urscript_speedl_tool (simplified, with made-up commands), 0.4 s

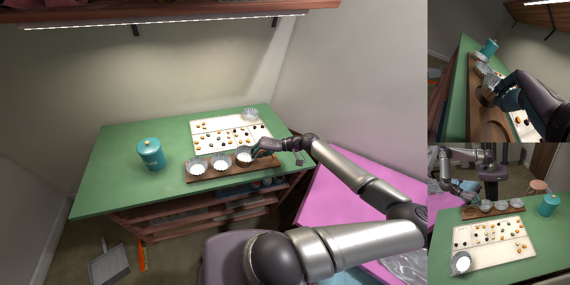R 197 616 472, -45 88 11, -86 -47 19, 0, tips 15 38 124, 24 51 125, 6 51 125, -10 43 56, -22 42 51. Base. Camera 691, 0 74 67, 100 0 0

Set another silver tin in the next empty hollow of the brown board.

speedl(in_tool([-0.001, -0.020, 0.040, 0.00, 0.00, 0.00]), a=5)
rq_move(254)
set_thumb([0.000, 0.000, 0.000])
set_index([0.000, 0.000, 0.000])
set_middle([0.000, 0.000, 0.000])
set_ring([0.000, 0.000, 0.000])
set_little([0.000, 0.000, 0.000])
set_base([0.000, 0.000, 0.000])
